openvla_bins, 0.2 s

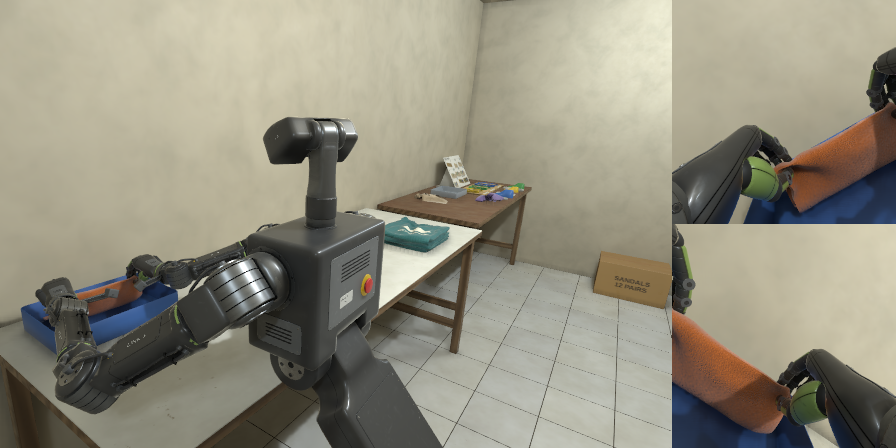R -638 176 1297, -61 56 56, -57 -80 18, 5, tips 13 41 123, 22 59 126, 4 61 127, -12 55 122, -28 56 109. L -747 214 1135, -43 49 76, 53 82 -24, 5, tips 17 -43 121, 21 -63 126, 4 -63 125, -13 -57 122, -27 -59 109. Base. Camera 1438, 5 -96 -27

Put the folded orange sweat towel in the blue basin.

133 134 125 125 129 124 0 128 128 128 128 128 128 128 128 128 128 128 128 128 128 128 134 134 126 123 130 125 0 128 128 128 128 128 128 128 128 128 128 128 128 128 128 128 128 128 128
